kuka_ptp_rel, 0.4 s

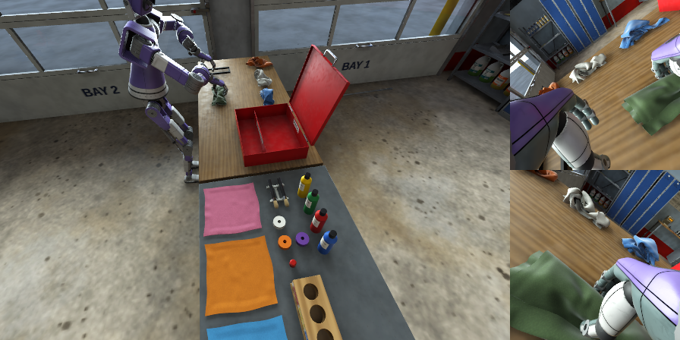R joints 67 26 -94 110 17 -83 91, 403 -9 875, -1 0 -100, 100 0 -1, 41, tips 16 20 124, 20 76 126, 4 75 125, -12 74 121. L joints 72 69 -92 143 21 -74 85, 337 190 967, 0 0 -100, -100 0 0, 50, tips 15 -14 124, 21 -79 125, 4 -79 125, -12 -80 121. Torso joints 519. Base. Camera 408 -1524 1734, 10 64 -76, 98 -18 -2

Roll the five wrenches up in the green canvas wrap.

R: PTP_REL {A1 0.58, A2 0.28, A3 0.67, A4 1.23, A5 0.85, A6 -1.09, A7 -0.40}
R: GRIP(25.1)
R: SET_thumb({thumb_x 0.1, thumb_y 1.0, thumb_z -0.1})
R: SET_middle({middle_x 0.6, middle_y -0.9, middle_z -0.5})
L: GRIP(50.1)
